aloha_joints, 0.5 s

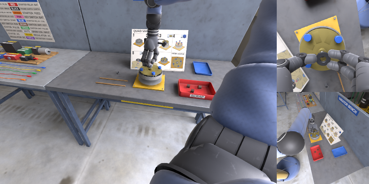R joints -11 124 9 111 -73 29 18, 587 -605 126, 0 1 -100, -23 97 1, 23, tips 0 -25 158, 15 21 160, -15 20 160. Torso joints 537. Base. Head -43 39. Camera 117 -66 484, 57 -53 -63, -68 -73 0
[-0.185, 2.157, 0.155, 1.946, -1.275, 0.512, 0.322, 0.15, 0.000, -0.025, 0.158, 0.015, 0.021, 0.160, -0.015, 0.020, 0.160, 0.537, 0.000, 0.000, 0.000, -0.748, 0.677]

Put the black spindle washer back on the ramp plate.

[-0.188, 2.171, 0.128, 1.951, -1.248, 0.510, 0.328, 0.06, 0.000, -0.018, 0.155, 0.015, 0.015, 0.157, -0.015, 0.015, 0.158, 0.537, 0.000, 0.000, -0.001, -0.748, 0.678]
